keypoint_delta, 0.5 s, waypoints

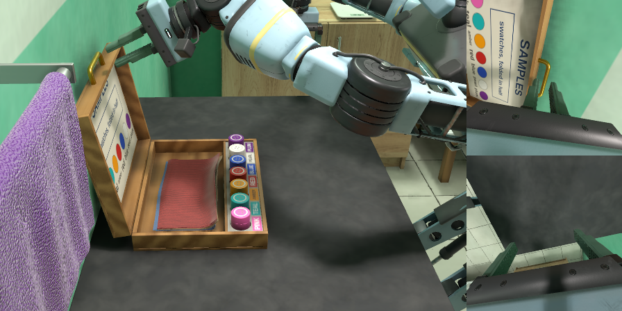R 150 506 1305, -2 100 0, -100 -2 -2, 110. L -209 354 922, -90 43 -3, -43 -90 -2, 20. Base. Camera 680, 0 53 85, 100 0 0

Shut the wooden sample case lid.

R508500510502498500502501500 L488508498500495501498496501
